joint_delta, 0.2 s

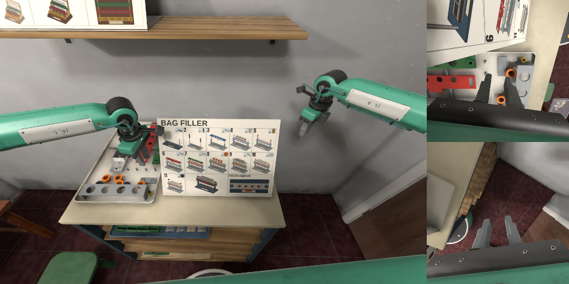R joints 89 61 -93 92 -91 86 -1, 616 -418 158, 1 0 -100, 53 -85 0, 27. L joints 92 47 -101 110 -92 80 -43, 545 214 133, 0 0 -100, -96 26 0, 24. Torso joints 656. Base. Camera 136 -7 628, 69 -6 -72, -8 -100 0

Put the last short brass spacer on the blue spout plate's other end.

R501500501500501502500500 L471517476567450472615500 T498 B500500500
